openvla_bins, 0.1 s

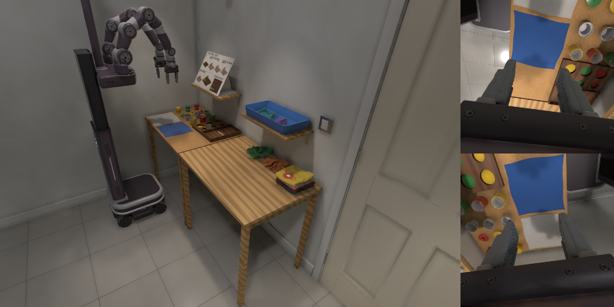R -445 -552 1961, -6 83 56, -84 27 -48, 58. L -553 -635 2098, 1 89 45, 84 -25 48, 58. Base. Camera 951, 2 -86 -50

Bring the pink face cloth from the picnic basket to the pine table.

128 130 129 128 128 128 157 128 130 129 128 128 128 158 128 128 128
